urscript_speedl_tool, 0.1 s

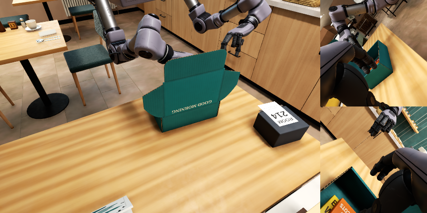R 89 411 640, 32 94 -6, 80 -24 54, 69, tips 15 5 124, 24 89 125, 5 89 126, -11 40 63, -27 37 57. L 309 415 842, -18 91 -37, 86 33 39, 70, tips 15 -5 125, 24 -89 126, 5 -89 125, -11 -40 66, -27 -38 59. Base. Camera 567, -3 66 75, 100 4 0

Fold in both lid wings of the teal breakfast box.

speedl(in_tool([0.067, 0.013, -0.054, -0.28, 0.03, -0.44]), a=5) # right
rq_move(70) # right
set_thumb([0.000, 0.000, 0.000]) # right
set_index([0.000, 0.000, 0.000]) # right
set_middle([0.000, 0.000, 0.000]) # right
set_ring([0.000, 0.000, 0.000]) # right
set_little([0.003, 0.003, 0.010]) # right
speedl(in_tool([0.000, 0.000, 0.000, 0.00, 0.00, 0.00]), a=5) # left
rq_move(69) # left
set_thumb([0.000, 0.000, 0.000]) # left
set_index([0.000, 0.000, 0.000]) # left
set_middle([0.000, 0.000, 0.000]) # left
set_ring([0.000, 0.000, 0.000]) # left
set_little([0.000, 0.000, 0.000]) # left
set_base([0.000, 0.000, 0.00])
